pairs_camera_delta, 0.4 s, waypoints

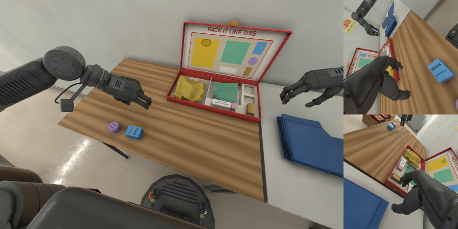R 450 -45 410, 4 55 83, -94 -25 21, 59, tips 15 10 125, 24 84 126, 6 84 125, -10 41 66, -21 39 60. L -135 -41 446, 12 29 95, -97 -15 17, 65, tips 15 -7 124, 24 -87 126, 6 -87 125, -10 -41 66, -21 -39 60. Base. Camera 459, -4 -56 -83

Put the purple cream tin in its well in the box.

R: position x=+0 y=+0 z=+0 grip=-1 thumb thumb_x=+0 thumb_y=+0 thumb_z=+0 index index_x=+0 index_y=+0 index_z=+0 middle middle_x=+0 middle_y=+0 middle_z=+0 ring ring_x=+0 ring_y=+0 ring_z=-1 little little_x=+0 little_y=+0 little_z=-1 | L: position x=-98 y=+47 z=-2 rotation rx=+6.0 ry=+16.1 rz=+21.4 grip=+2 thumb thumb_x=+0 thumb_y=+1 thumb_z=+0 index index_x=+0 index_y=-1 index_z=+0 middle middle_x=+0 middle_y=+0 middle_z=+0 ring ring_x=+0 ring_y=+0 ring_z=+0 little little_x=+0 little_y=+0 little_z=-1
